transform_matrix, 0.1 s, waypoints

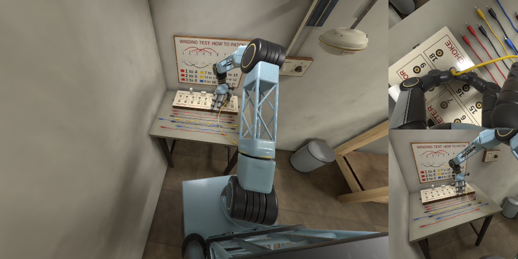R 765 -148 54, -35 -23 -91, -57 82 1, 3, tips 0 -14 158, 30 125 156, 0 13 160, -30 127 155. Base. Camera 12 195 787, 58 -7 -81, -12 -99 0
matrix: -0.742 -0.573 -0.349 0.765 -0.526 0.819 -0.228 -0.148 0.417 0.014 -0.909 0.054; gripper: 0.003; thumb: 0.000 -0.014 0.158; index: 0.030 0.125 0.156; middle: 0.000 0.013 0.160; ring: -0.030 0.127 0.155
base: 0.000 0.000 0.000

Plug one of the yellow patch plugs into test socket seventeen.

matrix: -0.740 -0.574 -0.350 0.764 -0.527 0.819 -0.227 -0.148 0.417 0.017 -0.909 0.041; gripper: 0.000; thumb: 0.000 0.000 0.150; index: 0.030 0.125 0.157; middle: 0.000 -0.010 0.145
